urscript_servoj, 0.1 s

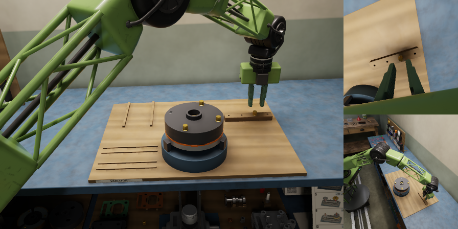R joints 12 54 63 0 63 -41, 1054 -206 63, -1 0 -100, 49 -87 0, 25. Torso joints 577. Base. Camera 218 -441 538, 71 48 -51, 54 -84 -4
servoj([0.2039, 0.9440, 1.1017, -0.0034, 1.1007, -0.7162])
rq_move(193)
set_torso([0.577])
set_base([0.000, 0.000, 0.0000])

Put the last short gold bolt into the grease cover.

servoj([0.2031, 0.9559, 1.0987, -0.0037, 1.0923, -0.7676])
set_base([0.000, 0.000, -0.0001])
